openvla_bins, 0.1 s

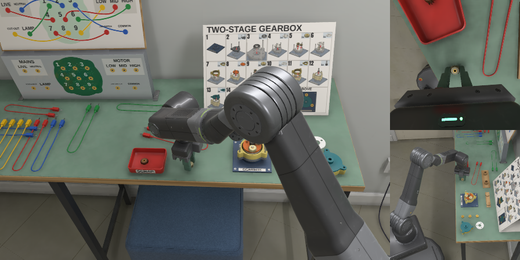R -16 101 1088, 8 70 71, 34 -69 64, 23. Base. Camera 861, -8 -70 -71

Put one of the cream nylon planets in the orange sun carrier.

128 126 126 128 128 128 0 128 128 128
